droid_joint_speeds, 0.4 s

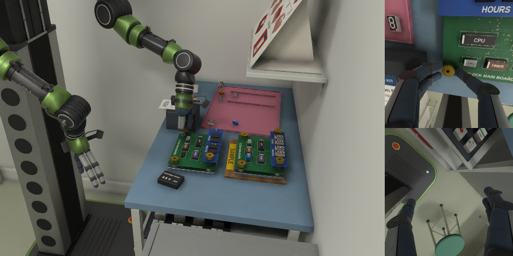R joints 1 -37 91 19 -71 31, 146 -205 783, 26 -13 -96, 70 -65 28, 126, tips 0 -75 146, 12 74 147, -12 74 147. L joints -26 2 75 31 -67 103, 414 21 849, 1 16 -99, -6 -99 -16, 25, tips 0 21 146, 12 -20 146, -12 -21 147. Torso joints 827. Base. Camera 600 -1062 1503, -13 85 -51, 99 15 2

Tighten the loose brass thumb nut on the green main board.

[0.00, 0.00, 0.00, 0.00, 0.00, 0.00, 0.00, 0.000, 0.000, 0.000, 0.000, 0.000, 0.000, 0.000, 0.000, 0.000, 0.00, 0.01, -0.02, 0.02, -0.06, -0.12, 0.90, 0.000, -0.015, 0.000, 0.000, 0.009, 0.000, 0.000, 0.014, 0.001, 0.000, 0.000, 0.000, 0.000]
